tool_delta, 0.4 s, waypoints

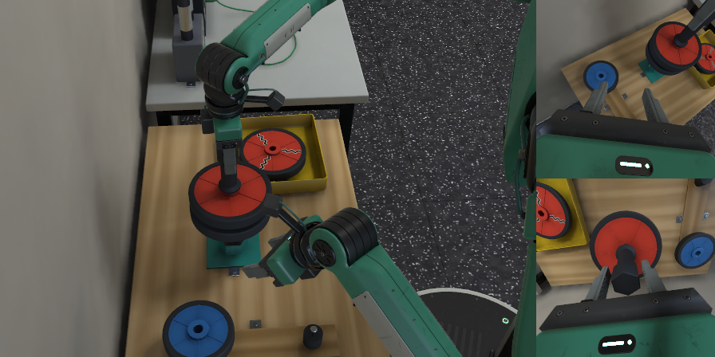R -73 841 851, 0 100 0, 14 0 -99, 52. L -4 827 603, -52 75 40, 61 0 79, 58. Camera 1125, 0 73 69, 100 0 0

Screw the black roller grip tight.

R500499500500499503473 L500500500
